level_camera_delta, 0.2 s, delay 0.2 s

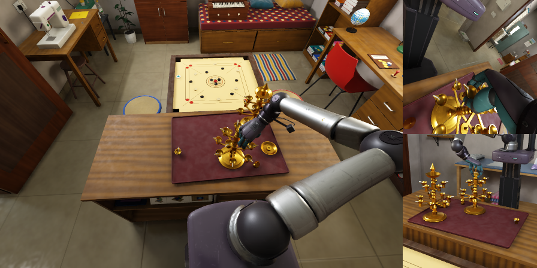R 204 698 439, -11 99 3, -81 -7 -58, 12, tips 16 35 123, 23 62 125, 6 62 124, -10 43 56, -22 42 51. Base. Head -6 54. Camera 1717, 0 81 58, 100 0 0

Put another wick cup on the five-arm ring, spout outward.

R500512500500500500488t501508498i499495499m500498499r500500500l501499501 B500500500 E500500
